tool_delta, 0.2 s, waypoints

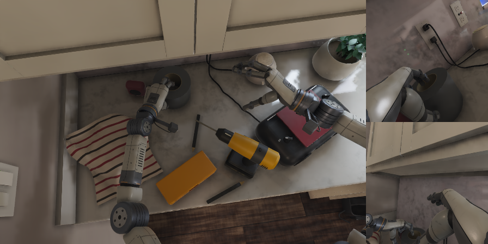R 147 611 330, -84 52 14, -30 -66 69, 96, tips 15 -12 123, 21 106 124, 4 106 125, -13 107 122, -28 104 102. L -81 827 424, 21 87 44, -20 48 -85, 69, tips 15 -5 124, 24 -90 126, 6 -88 125, -10 -40 66, -21 -39 60. Camera 1833, -3 93 35, 100 3 0

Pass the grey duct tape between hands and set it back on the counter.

R500500500 L499508514500499499487t500493500i500506500m500508500r500500500l501500499
